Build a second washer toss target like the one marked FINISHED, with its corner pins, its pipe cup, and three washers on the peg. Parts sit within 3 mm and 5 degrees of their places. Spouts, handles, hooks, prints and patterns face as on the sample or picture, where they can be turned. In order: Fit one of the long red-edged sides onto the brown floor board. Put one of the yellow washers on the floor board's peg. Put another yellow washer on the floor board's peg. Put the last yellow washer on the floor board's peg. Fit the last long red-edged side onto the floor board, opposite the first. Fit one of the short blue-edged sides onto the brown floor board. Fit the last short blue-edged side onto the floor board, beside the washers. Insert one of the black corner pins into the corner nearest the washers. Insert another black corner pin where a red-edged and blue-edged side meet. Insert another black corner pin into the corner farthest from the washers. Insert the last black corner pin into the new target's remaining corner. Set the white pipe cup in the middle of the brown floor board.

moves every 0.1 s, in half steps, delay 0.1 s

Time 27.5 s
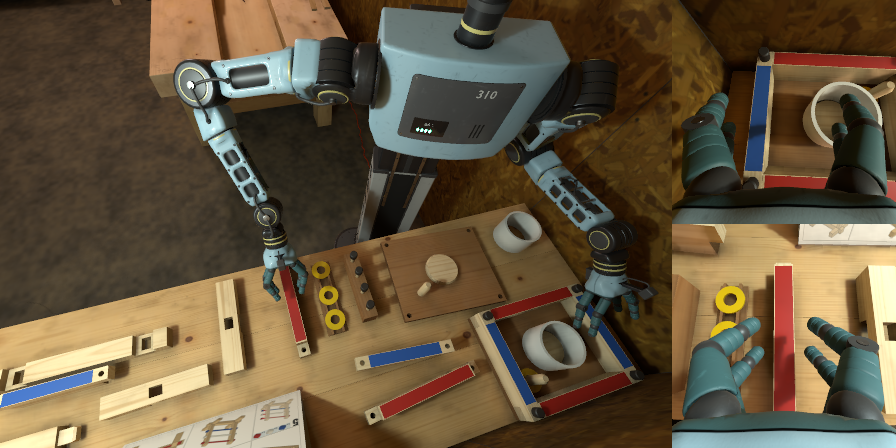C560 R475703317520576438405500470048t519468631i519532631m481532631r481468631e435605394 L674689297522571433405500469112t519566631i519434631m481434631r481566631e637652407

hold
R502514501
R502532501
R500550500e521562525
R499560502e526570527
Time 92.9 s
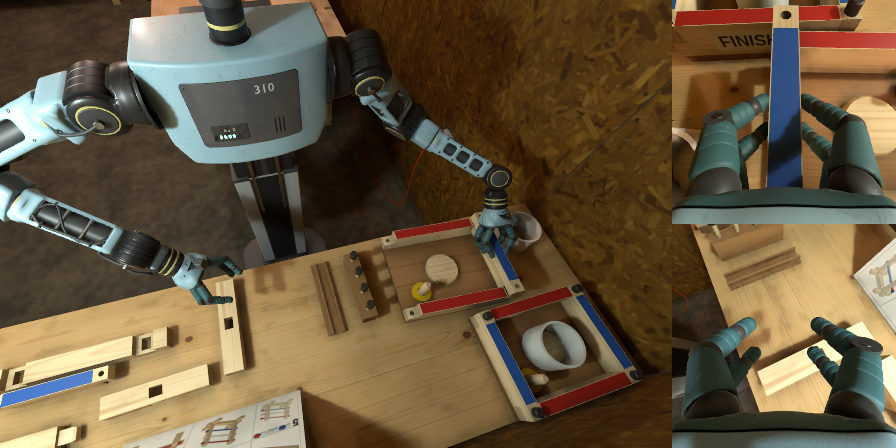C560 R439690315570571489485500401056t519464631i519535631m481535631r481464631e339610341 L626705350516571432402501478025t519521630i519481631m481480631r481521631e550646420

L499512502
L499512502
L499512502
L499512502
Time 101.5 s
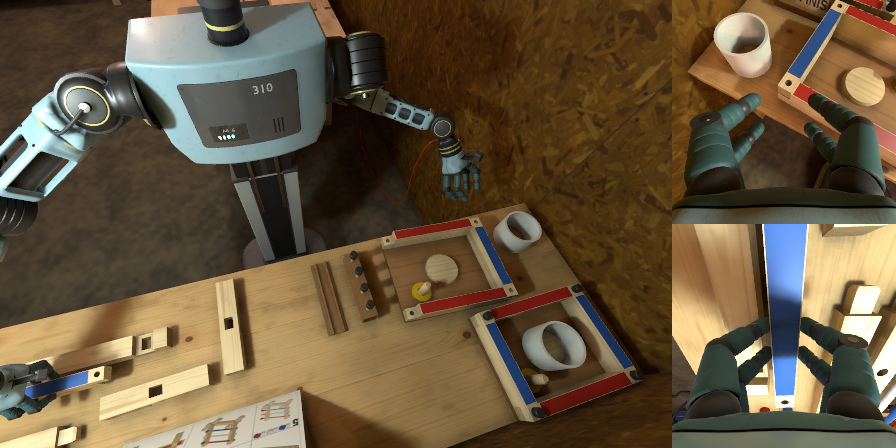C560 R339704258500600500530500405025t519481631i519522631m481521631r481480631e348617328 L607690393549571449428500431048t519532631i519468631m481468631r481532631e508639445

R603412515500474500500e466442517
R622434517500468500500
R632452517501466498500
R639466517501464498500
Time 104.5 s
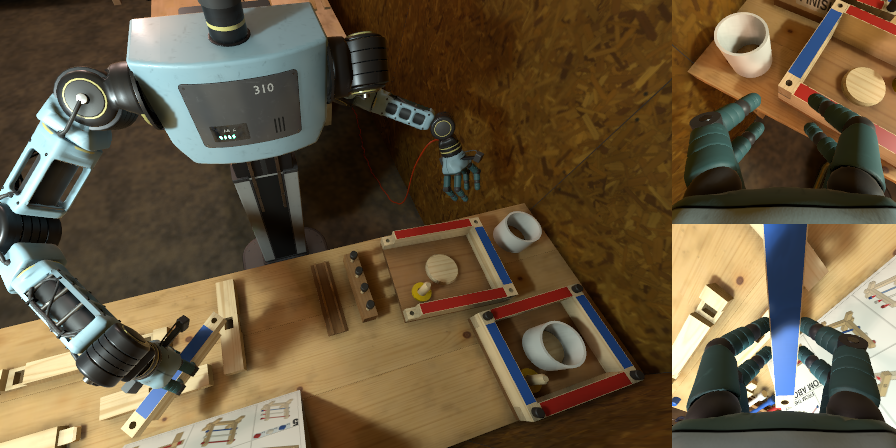C560 R422682267500600500587500450025t519481631i519521631m481521631r481480631e364625316 L607690394548571449428500431048t519532631i519468631m481468631r481532631e508639445

B499508508
B496519521
B493532535
B491544546
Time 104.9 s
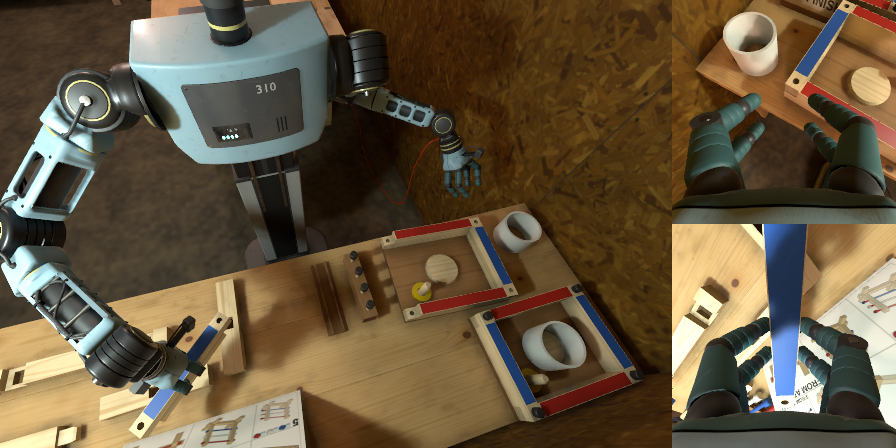C560 R431683267501600500589499454025t519481631i519521631m481521631r481480631e376625314 L610689402551571451431500428048t519532631i519468631m481468631r481532631e512639452

B489552554
B488555559
B488554559
B489550555
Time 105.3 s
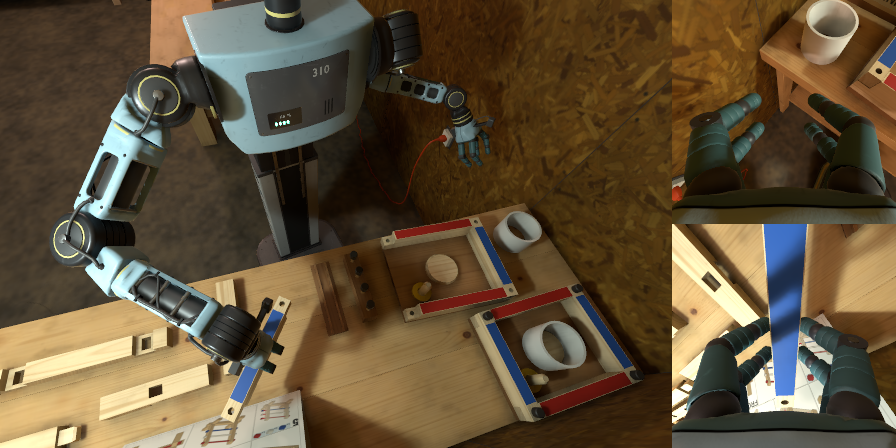C560 R476682278500600500595500470025t519481631i519521631m481521631r481480631e412625314 L629691441558571460444499417048t519532631i519468631m481468631r481532631e522639473

B491542546
B493532535
B496520521
hold
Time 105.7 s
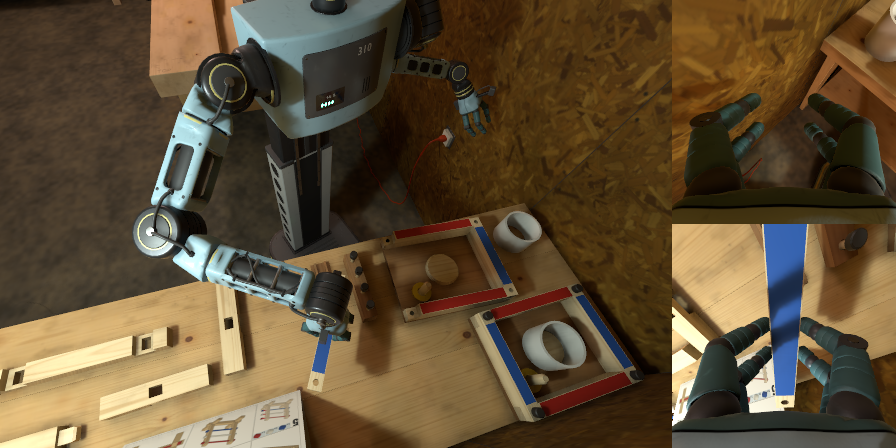C560 R506682291500600500598500482025t519481631i519521631m481521631r481480631e434625317 L637691472563571468455499411048t519532631i519468631m481468631r481532631e526639487

hold
R506502507501498498500 B500500500
R525500524500494500500
R557496553500488500500
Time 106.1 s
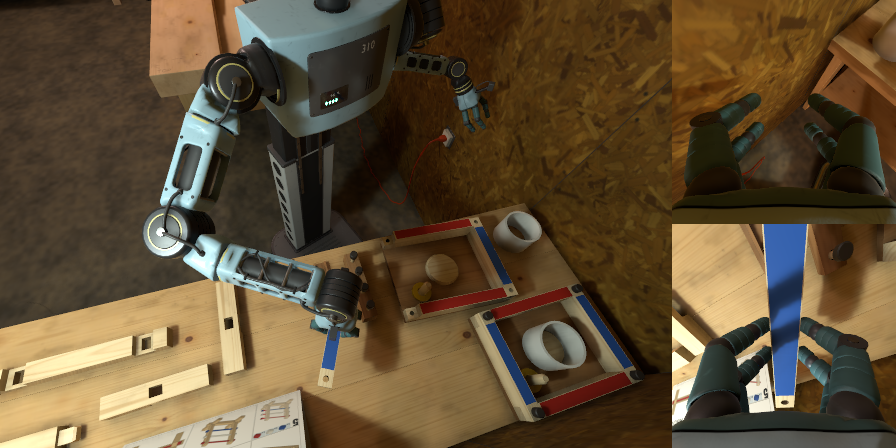C560 R506683291501600500599499483025t519481631i519521631m481521631r481480631e436626318 L636690472563571468455500411048t519532631i519468631m481468631r481532631e527639488

R576496571500482500500
R590498585501478498500
R594500590501476498500
R600500593499474497500
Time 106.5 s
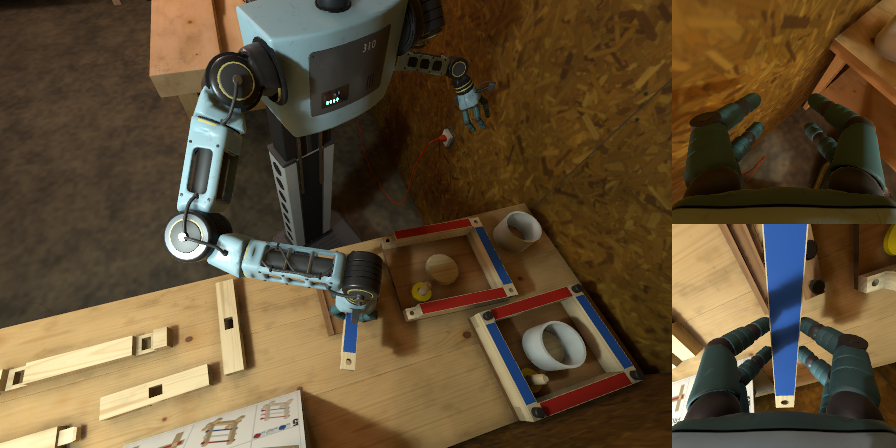C560 R520682303500600500600500494025t519481631i519521631m481521631r481480631e446630318 L637691473563571468455500411048t519532631i519468631m481468631r481532631e527639488

R603502596499474497500
R604506598501474496500
R602512598501474496500
R596530591501476498500
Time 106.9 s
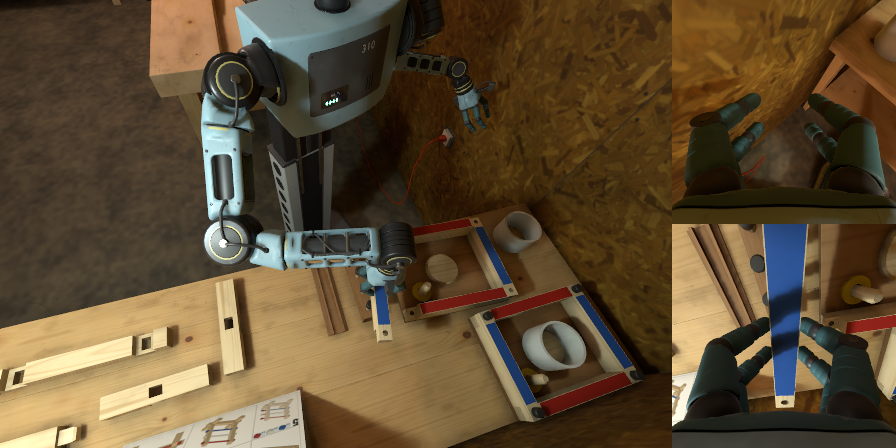C560 R537683319501600501600499509025t519481631i519521631m481521631r481480631e462634321 L637690473563571468455500411048t519532631i519468631m481468631r481532631e527639488

R586550583501478498500
R564568562501484498500
R540576541501490498500
R518564520
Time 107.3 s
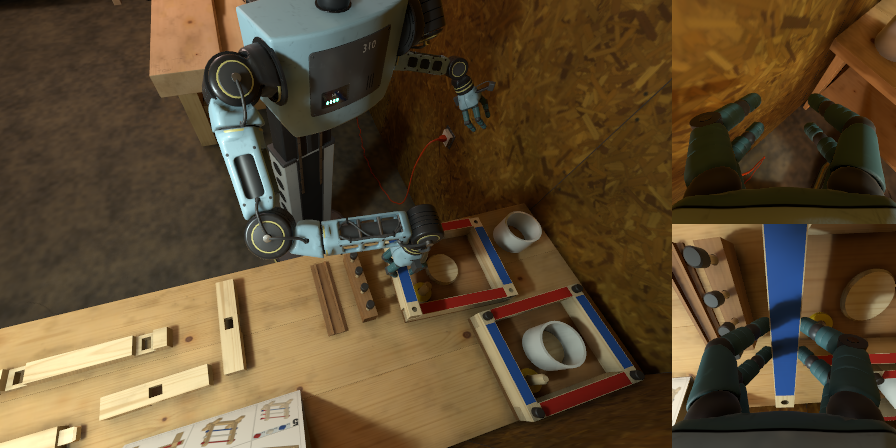C560 R551692332501600501598499520025t519481631i519521631m481521631r481480631e475637327 L637691473563571468455500411048t519532631i519468631m481468631r481532631e527639488

R504544508
R497522501
hold
R496500499499500497500
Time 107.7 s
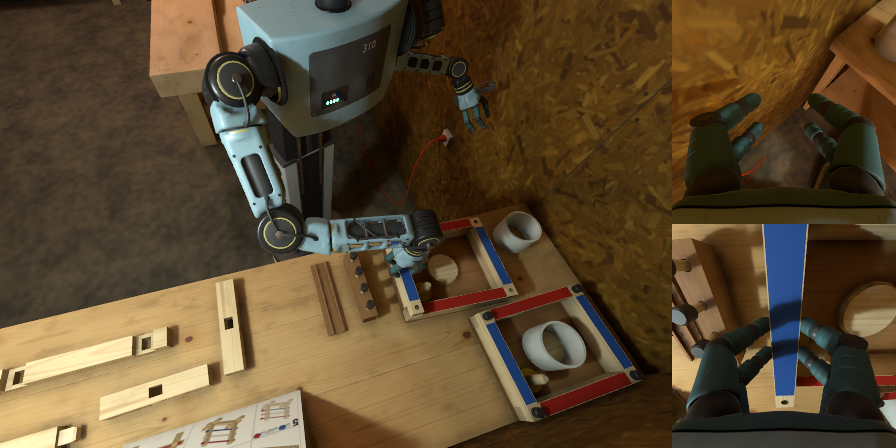C560 R553700333501600501598498522025t519481631i519521631m481521631r481480631e476639329 L637690473563571468455500411048t519532631i519468631m481468631r481532631e527639488

hold
hold
hold
hold
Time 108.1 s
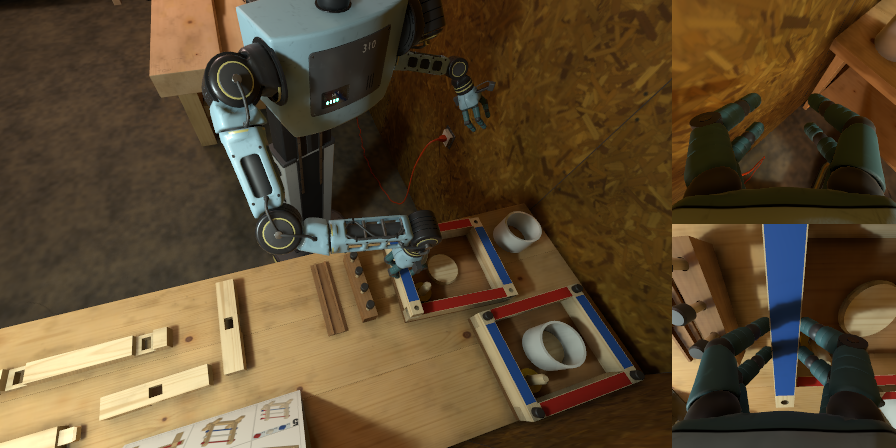C560 R553700333502600501598498522025t519481631i519521631m481521631r481480631e475639329 L637691473563571468455500411048t519532631i519468631m481468631r481532631e527639488

Rt499509498
R497498501
R501502503
R504504506500498500500
R504508508
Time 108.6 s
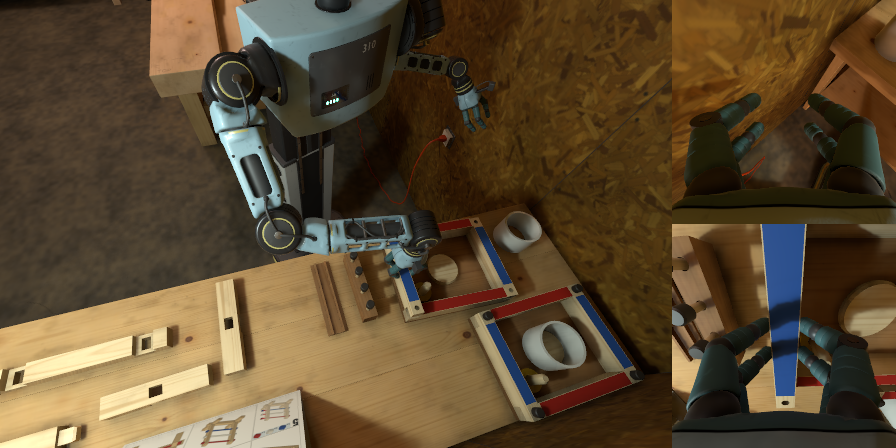C560 R553700333502600501598498522025t518480631i519521631m481521631r481480631e476639329 L637691473563571468455500411048t519532631i519468631m481468631r481532631e527639488

R500510504
R499512504501500498500
R497512501
R497512501
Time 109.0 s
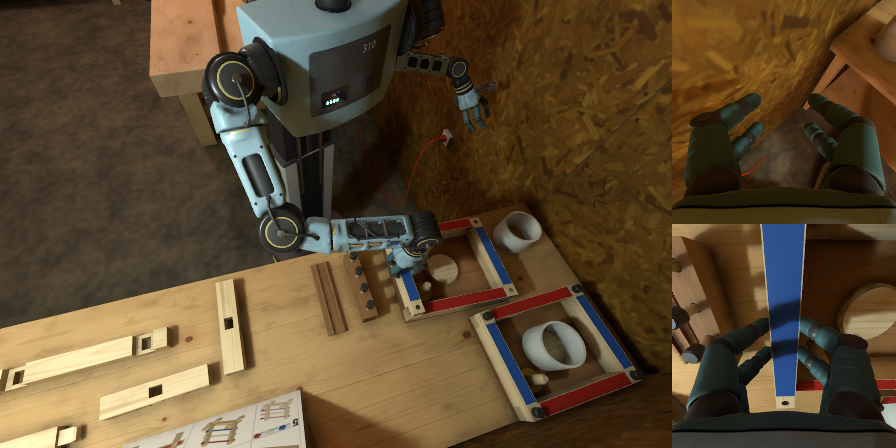C560 R554702334503600501597497522025t518480632i519521631m481521631r481480631e476639330 L637691473563571468455500411048t519532631i519468631m481468631r481532631e527639488

R496514499
R498514499
R498516499
R498514499
